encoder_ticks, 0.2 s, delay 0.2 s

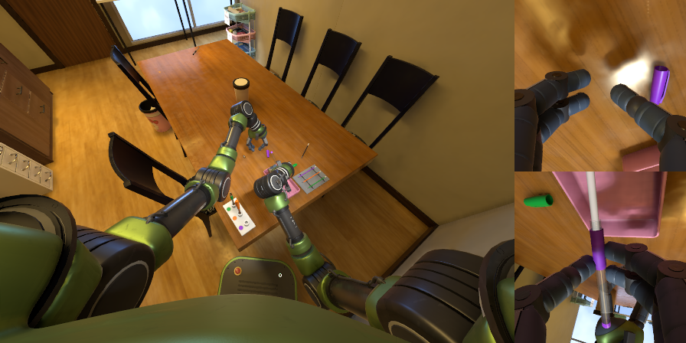R joints -37 0 118 -60 -84 -82, 549 -51 95, 67 8 -74, -40 87 -27, 5, tips 0 -12 145, 12 11 146, -12 10 146. L joints -9 43 59 37 -94 105, 699 62 45, -1 4 -100, 2 -100 -4, 17, tips 0 18 145, 12 -17 147, -12 -16 147. Torso joints 519. Base. Camera 104 6 741, 54 5 -84, 9 -100 0
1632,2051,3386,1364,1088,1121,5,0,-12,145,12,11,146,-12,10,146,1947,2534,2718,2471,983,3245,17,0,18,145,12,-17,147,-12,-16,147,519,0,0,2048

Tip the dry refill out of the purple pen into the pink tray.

1631,2119,3356,1367,1069,1088,0,0,3,138,12,-1,142,-12,-3,140,1947,2533,2719,2471,983,3245,18,0,18,145,12,-17,147,-12,-16,147,519,0,0,2048
